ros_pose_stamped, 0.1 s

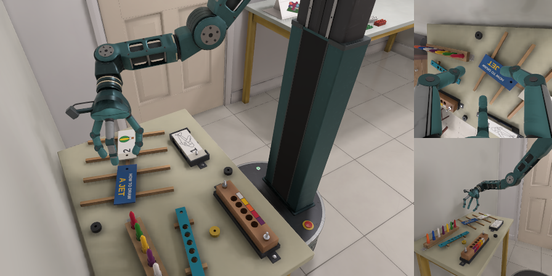R 604 67 134, 15 43 -89, -29 -84 -46, 76, tips 0 -47 153, 40 23 153, -40 23 153. Base. Camera 654 673 678, -34 -67 -66, -89 46 -1
pose: {position: {x: 0.6038, y: 0.0674, z: 0.1340}, orientation: {x: -0.958, y: 0.163, z: -0.041, w: 0.231}}
gripper: {position: 0.0762}
thumb: {thumb_x: 0.0000, thumb_y: -0.0468, thumb_z: 0.1529}
index: {index_x: 0.0397, index_y: 0.0230, index_z: 0.1527}
middle: {middle_x: -0.0403, middle_y: 0.0232, middle_z: 0.1527}
base: {forward: 0.0000, left: 0.0000, turn_left: 0.000}

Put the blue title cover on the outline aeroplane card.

pose: {position: {x: 0.6038, y: 0.0674, z: 0.1159}, orientation: {x: -0.958, y: 0.163, z: -0.042, w: 0.231}}
gripper: {position: 0.0766}
thumb: {thumb_x: 0.0000, thumb_y: -0.0470, thumb_z: 0.1530}
index: {index_x: 0.0399, index_y: 0.0233, index_z: 0.1528}
middle: {middle_x: -0.0403, middle_y: 0.0235, middle_z: 0.1530}
base: {forward: 0.0001, left: 0.0000, turn_left: 0.000}
